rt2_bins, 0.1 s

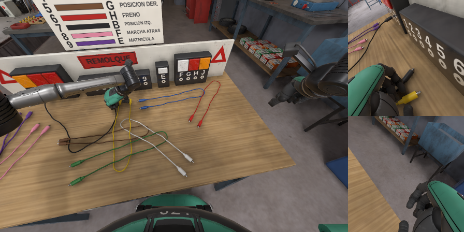R 440 -351 139, 20 17 -97, 64 -77 0, 13, tips 17 27 106, 17 67 107, 6 43 74, -10 40 66, -21 39 60. L 554 267 5, 25 4 -97, 10 -100 -2, 13, tips 17 -27 106, 18 -67 108, 6 -43 74, -10 -40 66, -22 -39 60. Base. Head 0 46. Camera 128 0 452, 61 0 -79, 0 -100 0

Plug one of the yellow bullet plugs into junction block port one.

0 128 128 128 128 128 128 222 128 128 128 128 128 128 128 128 128 128 128 128 128 128 128 128 128 126 128 128 128 221 128 128 128 128 128 128 128 128 128 128 128 128 128 128 128 128 128 128 128 128
